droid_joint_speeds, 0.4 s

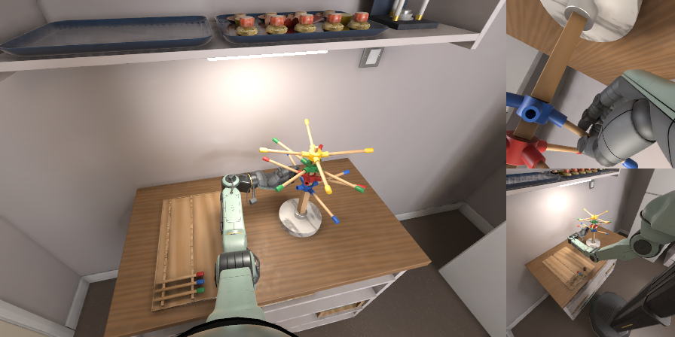R joints 4 36 54 -86 -76 -77, 703 -301 217, 1 -85 53, 27 -51 -82, 5, tips 19 41 148, 31 65 150, 8 66 149, -13 52 67. Torso joints 696. Base. Head -11 43. Camera 111 -16 821, 72 -14 -68, -19 -98 0

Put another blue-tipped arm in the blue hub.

[0.00, -0.01, 0.02, 0.00, 0.00, -0.01, 0.94, -0.006, -0.033, 0.009, 0.002, 0.020, 0.007, 0.000, 0.014, 0.005, 0.000, 0.000, 0.000, 0.000, 0.000, 0.000, 0.000, 0.00, 0.00]
